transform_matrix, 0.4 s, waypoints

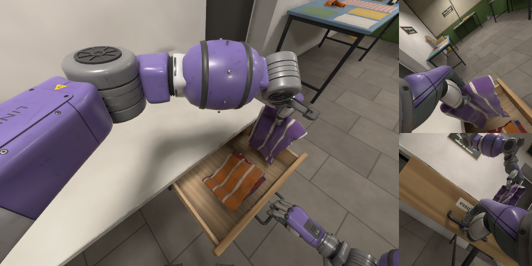R 282 -252 688, 47 40 -79, 60 51 62, 0, tips 16 44 122, 24 52 124, 4 50 122, -13 52 122. L 492 -247 928, 5 -6 -100, -64 76 -7, 0, tips 17 -43 122, 21 -59 125, 4 -58 125, -12 -54 122. Base. Head 0 52. Camera 171 0 1278, 62 0 -79, 0 -100 0
right matrix: -0.646 0.601 0.471 0.282 0.763 0.507 0.400 -0.252 0.001 0.618 -0.786 0.688; gripper: 0.000; thumb: 0.016 0.044 0.122; index: 0.024 0.052 0.124; middle: 0.004 0.050 0.122; ring: -0.013 0.052 0.122
left matrix: -0.763 -0.645 0.045 0.492 -0.647 0.761 -0.056 -0.247 0.002 -0.072 -0.997 0.928; gripper: 0.000; thumb: 0.017 -0.043 0.122; index: 0.021 -0.059 0.125; middle: 0.004 -0.058 0.125; ring: -0.012 -0.054 0.122
base: 0.000 0.000 0.000
head: 0.000 0.907

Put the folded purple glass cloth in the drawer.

right matrix: -0.644 0.602 0.472 0.280 0.765 0.508 0.397 -0.254 -0.001 0.616 -0.787 0.692; thumb: 0.020 0.073 0.106; index: 0.020 0.038 0.117; middle: 0.004 0.047 0.120; ring: -0.012 0.047 0.120
left matrix: -0.762 -0.646 0.046 0.480 -0.647 0.760 -0.056 -0.232 0.002 -0.072 -0.997 0.892; thumb: 0.017 -0.053 0.118; index: 0.020 -0.051 0.122; middle: 0.004 -0.054 0.123; ring: -0.012 -0.055 0.122
head: 0.000 0.909
